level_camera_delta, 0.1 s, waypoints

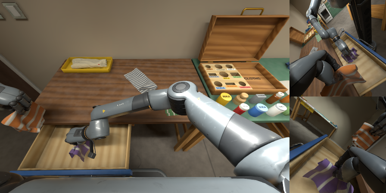R -339 589 162, -30 95 2, -95 -30 5, 0, tips 16 34 124, 24 50 125, 6 51 125, -13 49 121. L -503 390 232, -17 98 1, -98 -17 -2, 0, tips 16 -35 124, 24 -51 124, 6 -50 125, -13 -48 121. Base. Head 0 52. Camera 1415, 0 79 62, 100 0 0

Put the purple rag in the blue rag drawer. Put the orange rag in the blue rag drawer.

R519507501500500495499t505532486i499481491m500490495r501500499 L500500500500500499500t504470487i499515493m500511494r500501500 B500500500 E501500
